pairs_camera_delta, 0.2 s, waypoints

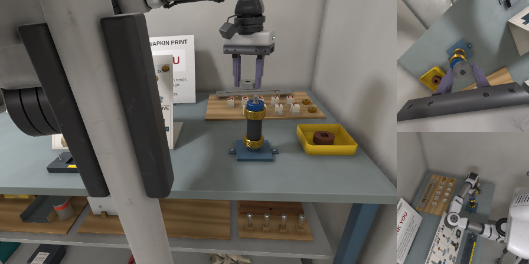R 126 -127 602, 7 87 48, -87 -18 46, 43. Base. Camera 407, -7 -87 -48

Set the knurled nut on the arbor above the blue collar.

position x=+21 y=+5 z=+4 rotation rx=-1.0 ry=-12.3 rz=-6.8 grip=-10 | base forward=+0 left=+0 turn_left=+0.0
